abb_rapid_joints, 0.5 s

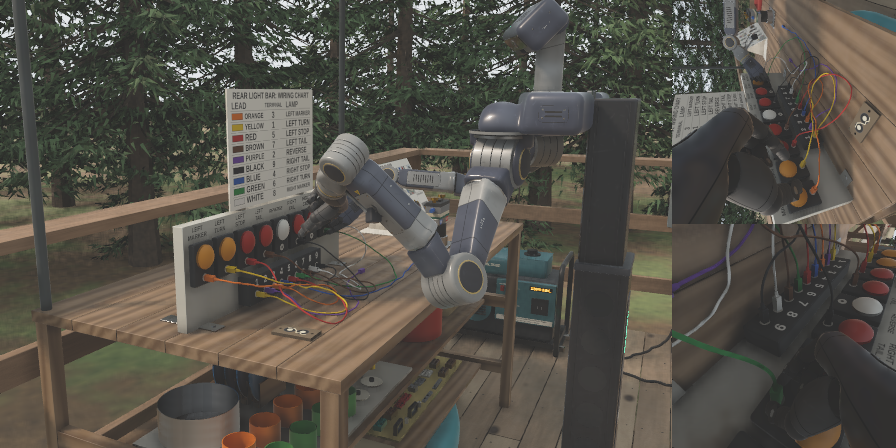R joints 43 62 -72 67 76 -45 -103, 693 -213 135, 79 -16 -59, 0 97 -26, 11, tips 17 29 124, 16 65 125, 7 44 67, -10 42 58, -22 40 53. L joints 83 53 -30 91 95 -110 -108, 402 441 286, 71 0 -71, 0 100 0, 13, tips 15 -27 124, 15 -67 126, 6 -44 74, -10 -41 66, -21 -39 59. Torso joints 646. Base. Camera -224 1534 556, 45 -87 -20, -89 -46 0
T_ROB_R: MoveAbsJ [42.8,61.8,-72.5,67.4,75.7,-45.1,-102.8], vmax, fine, tool0;
T_ROB_R: g_MoveTo 10.6;
T_ROB_R: Set_thumb [16.6,28.9,123.7];
T_ROB_R: Set_index [15.9,64.7,124.9];
T_ROB_R: Set_middle [6.8,44.3,67.1];
T_ROB_R: Set_ring [-9.8,42.1,57.9];
T_ROB_R: Set_little [-21.9,40.3,52.6];
T_ROB_L: MoveAbsJ [82.8,52.8,-29.8,91.4,95.3,-110.5,-108.2], vmax, fine, tool0;
T_ROB_L: g_MoveTo 12.9;
T_ROB_L: Set_thumb [15.3,-27.4,124.5];
T_ROB_L: Set_index [14.9,-66.9,125.8];
T_ROB_L: Set_middle [6.2,-43.6,74.2];
T_ROB_L: Set_ring [-9.7,-40.7,65.6];
T_ROB_L: Set_little [-21.4,-38.8,59.4];
Set_torso [646.4];
Set_base [0.0,0.0,0.0];

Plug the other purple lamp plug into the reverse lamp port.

T_ROB_R: MoveAbsJ [49.9,58.7,-73.4,81.5,65.4,-46.0,-82.4], vmax, fine, tool0;
T_ROB_R: g_MoveTo 12.4;
T_ROB_R: Set_thumb [15.2,27.5,124.7];
T_ROB_R: Set_index [15.7,65.0,124.9];
T_ROB_R: Set_middle [6.0,44.5,72.1];
T_ROB_R: Set_ring [-9.8,40.4,65.3];
T_ROB_R: Set_little [-21.4,39.6,58.8];
T_ROB_L: g_MoveTo 12.8;
T_ROB_L: Set_thumb [14.9,-27.0,124.0];
T_ROB_L: Set_index [14.6,-66.8,125.8];
T_ROB_L: Set_middle [6.1,-43.7,74.2];
T_ROB_L: Set_ring [-9.7,-40.6,65.0];
T_ROB_L: Set_little [-20.8,-38.2,58.5];
